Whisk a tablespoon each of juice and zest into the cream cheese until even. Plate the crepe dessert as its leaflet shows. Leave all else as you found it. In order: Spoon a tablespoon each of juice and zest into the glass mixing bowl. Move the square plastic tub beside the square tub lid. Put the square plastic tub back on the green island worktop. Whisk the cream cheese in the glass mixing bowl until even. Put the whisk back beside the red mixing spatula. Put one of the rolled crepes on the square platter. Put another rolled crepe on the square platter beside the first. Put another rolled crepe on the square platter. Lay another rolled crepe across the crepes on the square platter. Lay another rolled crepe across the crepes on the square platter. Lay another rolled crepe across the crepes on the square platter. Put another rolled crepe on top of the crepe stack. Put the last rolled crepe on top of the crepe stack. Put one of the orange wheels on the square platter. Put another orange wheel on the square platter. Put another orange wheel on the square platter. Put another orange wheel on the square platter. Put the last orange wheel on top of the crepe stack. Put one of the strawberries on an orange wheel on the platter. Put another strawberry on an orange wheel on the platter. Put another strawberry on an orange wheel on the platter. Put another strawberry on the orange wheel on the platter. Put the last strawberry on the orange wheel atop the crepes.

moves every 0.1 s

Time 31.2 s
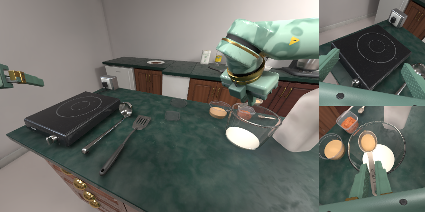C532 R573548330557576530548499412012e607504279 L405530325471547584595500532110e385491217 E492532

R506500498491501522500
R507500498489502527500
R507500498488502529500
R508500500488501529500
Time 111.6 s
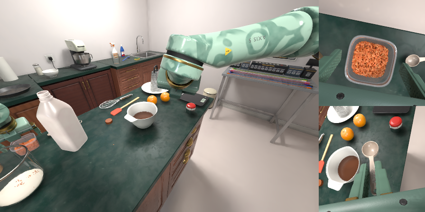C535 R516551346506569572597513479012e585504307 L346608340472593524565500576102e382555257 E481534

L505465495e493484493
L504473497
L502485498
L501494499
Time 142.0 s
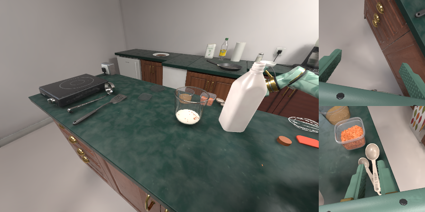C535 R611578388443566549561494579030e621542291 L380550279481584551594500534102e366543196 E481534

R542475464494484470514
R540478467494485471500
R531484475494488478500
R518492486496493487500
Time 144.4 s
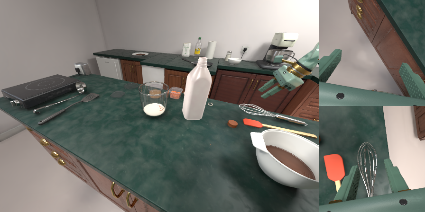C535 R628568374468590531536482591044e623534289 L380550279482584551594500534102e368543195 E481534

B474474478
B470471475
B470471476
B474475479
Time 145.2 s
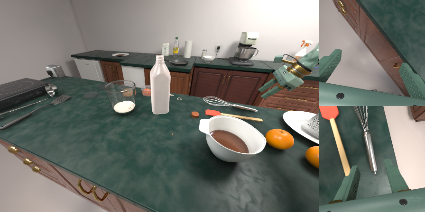C535 R628569374467589531537482591044e621535290 L380549279481584551594500534102e366544196 E481534

hold
hold
hold
hold
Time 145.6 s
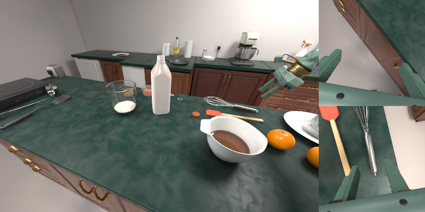C535 R628569374468589531537482591044e621535290 L380550279481584551594500534102e366544196 E481534

hold
hold
hold
hold
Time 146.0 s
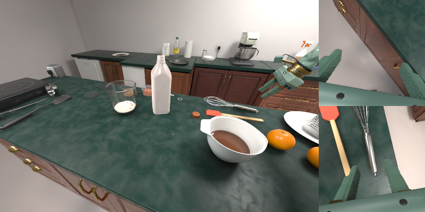C535 R628569374468589531537482591044e621535290 L380550279481584551594500534102e366544196 E481534

hold
hold
hold
hold
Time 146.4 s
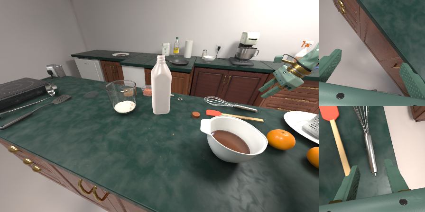C535 R628569374468589531537482591044e621535290 L380550279481584551594500534102e366543196 E481534

hold
hold
hold
hold
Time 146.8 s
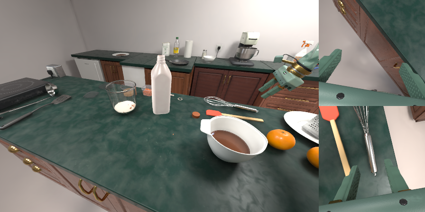C535 R628569374468589531537482591044e621535290 L380550279481584551594500534102e366543196 E481534

hold
hold
hold
hold
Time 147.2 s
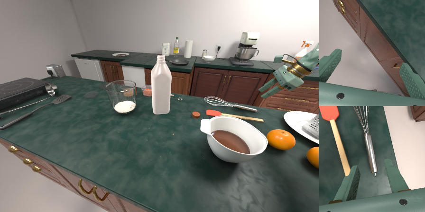C535 R628569374468589531537482591044e621535290 L380550279481584551594500534102e366543196 E481534

hold
hold
hold
hold
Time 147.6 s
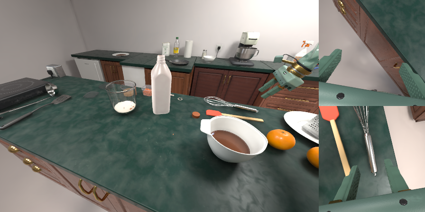C535 R628569374468589531537482591044e621535290 L380550279481584551594500534102e366543196 E481534

R498510501
R496522503500501499500
R495532504500502498500
R495535504500502498500
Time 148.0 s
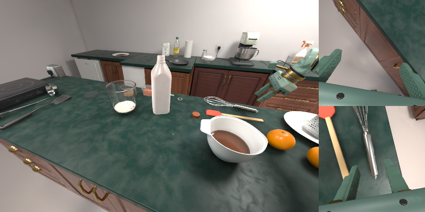C535 R627577375469590531537481591044e623537289 L380550279481584551594500534102e366543196 E481534

R494533504500501498500
R495527504
R495521505
R495517505
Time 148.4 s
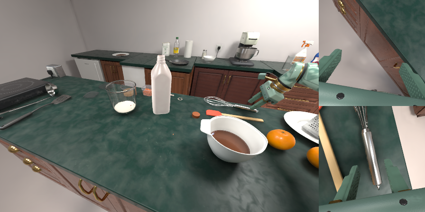C535 R625589377471591531538481591044e623541289 L380550279481584551594500534102e366543196 E481534

R495515505
R496514504
R497509503
hold
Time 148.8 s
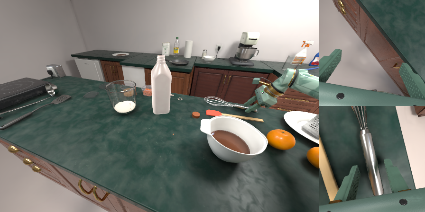C535 R623595379471591531538481591044e621542291 L380550279481584551594500534102e366543196 E481534

R500499500
R501499499500500500460
R500499499500500500460
R500499500500500500468
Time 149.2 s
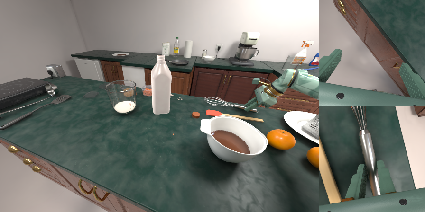C535 R623595379471590531538481590020e621542291 L380550279481584551594500534102e366544196 E481534

hold
R500498499
R500490499
R500480499
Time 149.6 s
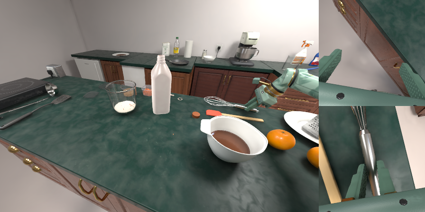C535 R623594379471591531538481591019e621542291 L380550279481584551594500534102e366543196 E481534

R499470500
R500465500
R500468500
R500475499
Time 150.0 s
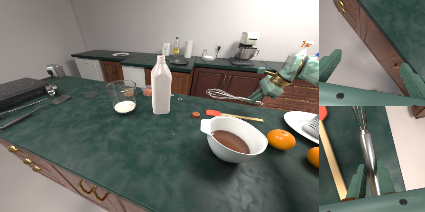C535 R623581379471590531538481590019e621538292 L380550279481584551594500534102e366543196 E481534

R500485500
R500494500
hold
hold
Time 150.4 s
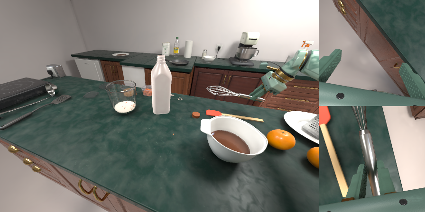C535 R623577379471591531538481591019e620537292 L380550279481584551594500534102e366543196 E481534

hold
hold
hold
hold
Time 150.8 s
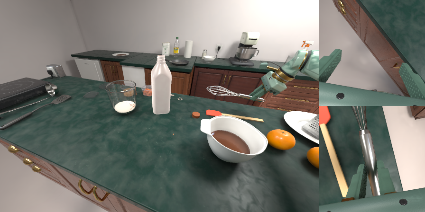C535 R623577379471591531538481591019e620537292 L380550279481584551594500534102e366543196 E481534

hold
hold
hold
hold
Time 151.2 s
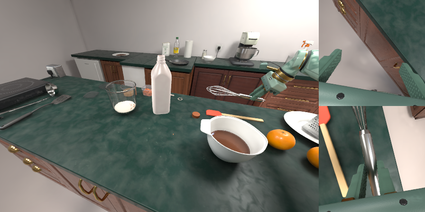C535 R623577379471591531538481591019e620537292 L380550279481584551594500534102e366543196 E481534

hold
hold
hold
hold
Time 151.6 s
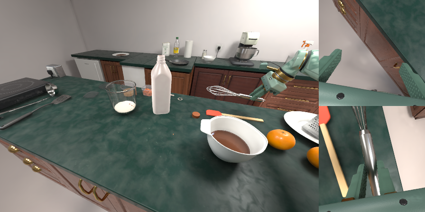C535 R623577379471591531538481590019e620537292 L380550279481584551594500534102e366543196 E481534

hold
hold
hold
hold
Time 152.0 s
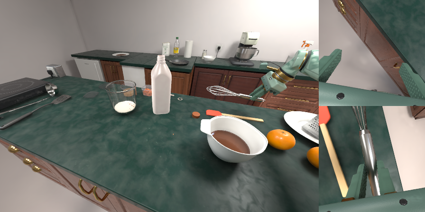C535 R623577379471591531538481590019e620537292 L380550279481584551594500534102e366543196 E481534

hold
hold
hold
hold
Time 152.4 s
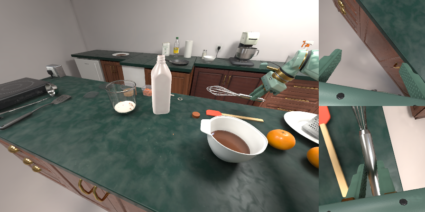C535 R623577379471591531538481590019e620537292 L380550279481584551594500534102e366543196 E481534

hold
hold
hold
hold
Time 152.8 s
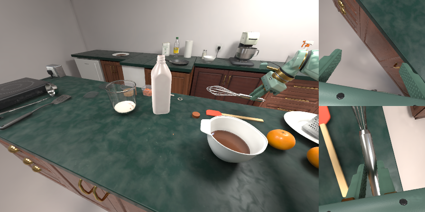C535 R623577379471591531538481590019e620537292 L380550279481584551594500534102e366543196 E481534

hold
hold
hold
hold
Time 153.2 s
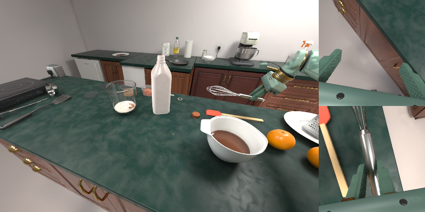C535 R623577379471591531538481590019e620537292 L380550279481584551594500534102e366543196 E481534

hold
hold
hold
hold
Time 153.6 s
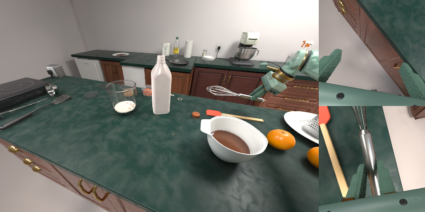C535 R623577379471591531538481591019e620537292 L380550279481584551594500534102e366543196 E481534

hold
hold
hold
hold
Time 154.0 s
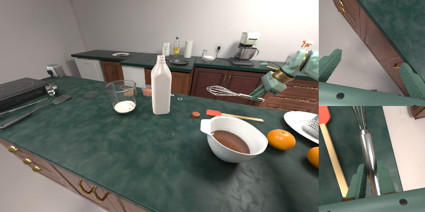C535 R623577379471591531538481591019e620537292 L380550279481584551594500534102e366543196 E481534

hold
hold
hold
hold
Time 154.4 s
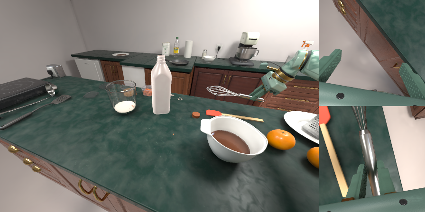C535 R623577379471591531538481591019e620537292 L380550279481584551594500534102e366543196 E481534

hold
R488492496502497497500
R474485492505494493500
R460476487508490490500
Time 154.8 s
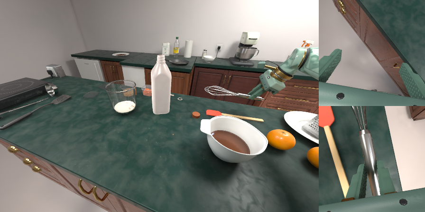C535 R618575378475591533533476591019e623537288 L380550279481584551594500534102e366543196 E481534

R450470484509486487500
R446467483510485486500
R445467483510485486500
R445467482510485486500e497489500
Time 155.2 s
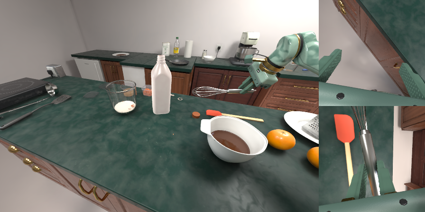C535 R597562372486590542509459591019e626538283 L380550279481584551594500534102e366543196 E481534

R444466483510485486500
R444466484511485486500
R443466485511484485500
R443465486511485485500
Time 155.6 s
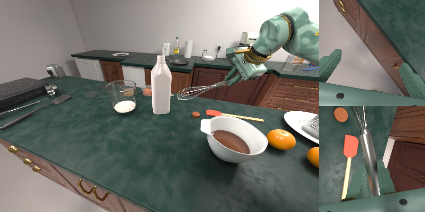C535 R574548365495584554479446582019e622530287 L380550279481584551594500534102e366543196 E481534

R444467487510485485500
R442467489511485485500e472463516
R442467491511484485500
R442466492511484485500
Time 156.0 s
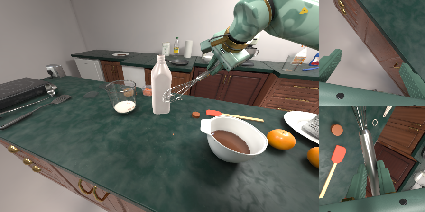C535 R550535361501576565451443566019e611516294 L380550279481584551594500534102e366544196 E481534

R441466493511484484500
R441466494512485485500
R441467494512485485500
R440467493511484485500
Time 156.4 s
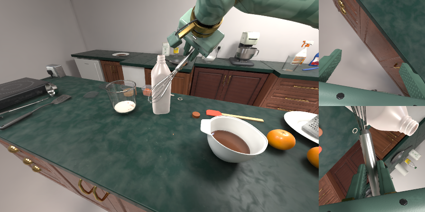C535 R525521359501564577426449544019e593501298 L380550279481584551594500534102e366543196 E481534

R440467494511484485500
R439468499512484485500
R439470506512485485500
R438473514512484485500
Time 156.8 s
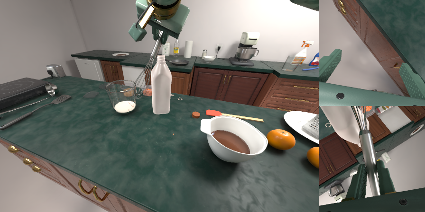C535 R499508359497552586409464518019e572491299 L380550279481584551594500534102e366544196 E481534

R440477521512484485500
R442480530511485485500
R444482536511486486500
R446485540511487488500
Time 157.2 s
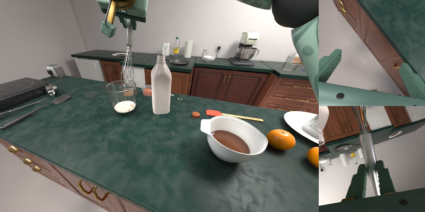C535 R474500370488541591401484494019e549491300 L380550279481584551594500534102e366544196 E481534

R450488541510487489500
R460491536508490490500
R470493529507492493500
R485495516504496497500
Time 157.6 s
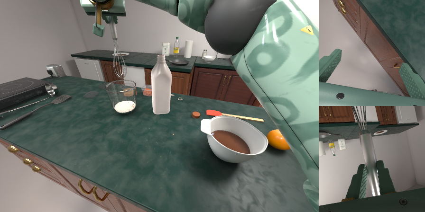C535 R456496385480533592402500479019e529501301 L380550279481584551594500534102e366543196 E481534

R497497506
hold
R503499501500500500500
hold
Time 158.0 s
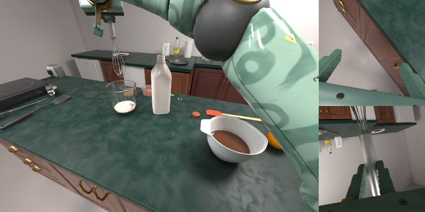C535 R455495386479532592403501477019e526502301 L380550279481584551594500534102e366543196 E481534

R501500500
hold
hold
hold
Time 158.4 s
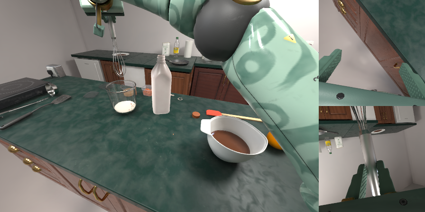C535 R455496386479532592403501477019e526502301 L380550279481584551594500534102e366543196 E481534

hold
hold
hold
hold
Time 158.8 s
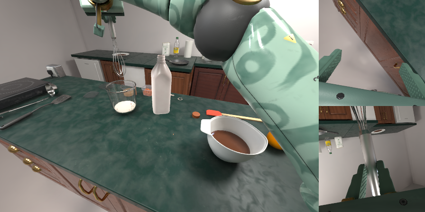C535 R455496386479532592403501478019e526502301 L380550279481584551594500534102e366543196 E481534

hold
hold
hold
hold
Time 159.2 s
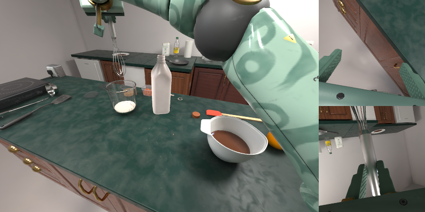C535 R455496386479532592403501478019e526502301 L380550279481584551594500534102e366543196 E481534

hold
hold
hold
hold
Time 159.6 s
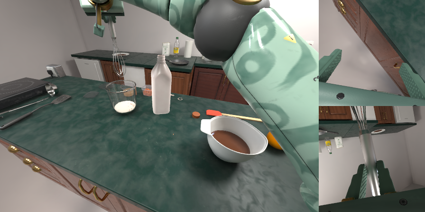C535 R455496386479532592403501478019e526502301 L380550279481584551594500534102e366543196 E481534

hold
hold
hold
hold
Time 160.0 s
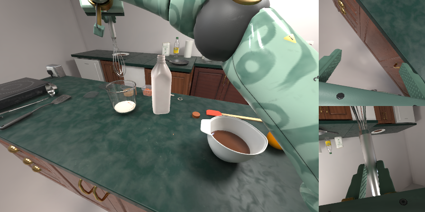C535 R455496386479532592403501478019e526502301 L380550279481584551594500534102e366543196 E481534

hold
hold
hold
hold
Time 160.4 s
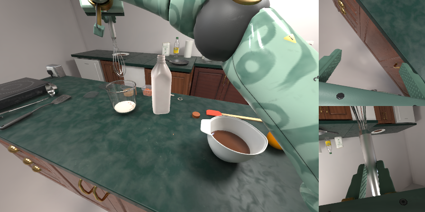C535 R455496386479532592403501478019e526502301 L380550279481584551594500534102e366543196 E481534

hold
hold
hold
hold
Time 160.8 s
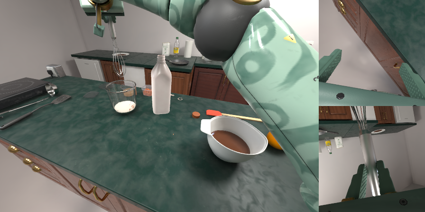C535 R455496386479532592403501478019e526502301 L380550279481584551594500534102e366543196 E481534

hold
hold
hold
hold
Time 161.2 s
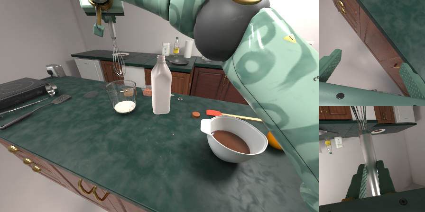C535 R455496386479532592403501478019e526502301 L380550279481584551594500534102e366543196 E481534

hold
hold
hold
hold
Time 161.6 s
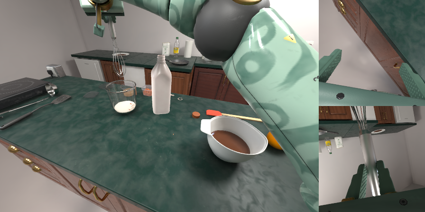C535 R455496386479532592403501478019e526502301 L380550279481584551594500534102e366543196 E481534

hold
hold
hold
hold
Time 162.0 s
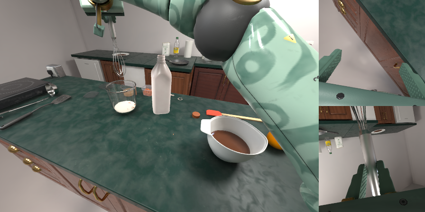C535 R455496386479532592403501478019e526502301 L380550279481584551594500534102e366543196 E481534

hold
hold
hold
hold
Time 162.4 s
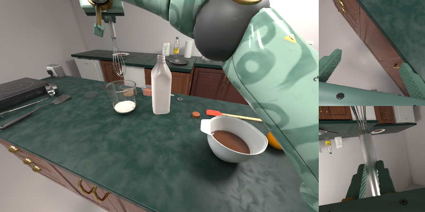C535 R455496386479532592403501478019e526502301 L380550279481584551594500534102e366543196 E481534

hold
hold
hold
hold
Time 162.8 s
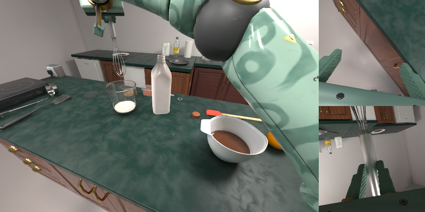C535 R455496386479532592403501478019e526502301 L380550279481584551594500534102e366543196 E481534

hold
hold
hold
hold
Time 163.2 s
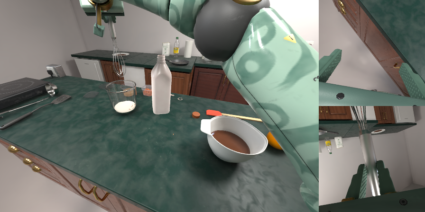C535 R455496386479532592403501478019e526502301 L380550279481584551594500534102e366543196 E481534

hold
hold
hold
hold
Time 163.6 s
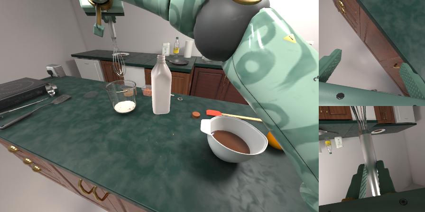C535 R455496386479532592403501478019e526502301 L380550279481584551594500534102e366543196 E481534

hold
hold
hold
hold
